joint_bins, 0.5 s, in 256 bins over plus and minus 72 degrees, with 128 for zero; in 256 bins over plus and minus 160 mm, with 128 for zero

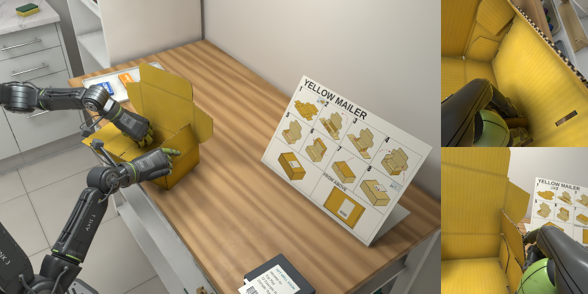R joints 9 30 -22 120 7 -50 57, 515 -145 950, 47 43 -77, 88 -20 42, 69, tips 17 -10 122, 15 105 124, 6 43 73, -10 40 66, -22 39 60. L joints 44 22 -54 95 32 -67 -18, 542 55 879, 35 26 -90, -45 89 8, 3, tips 15 -31 126, 21 -46 124, 4 -52 124, -12 -47 121, -27 -49 109. Torso joints 461. Base. Camera 171 -977 1761, 42 64 -65, 83 -55 0

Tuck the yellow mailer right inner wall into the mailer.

138 136 123 117 147 138 120 180 128 128 128 128 128 128 127 128 129 128 128 128 128 128 128 128 128 128 128 128 128 128 0 128 128 128 128 128 128 128 128 128 128 128 128 128 128 128 128 128 128 128
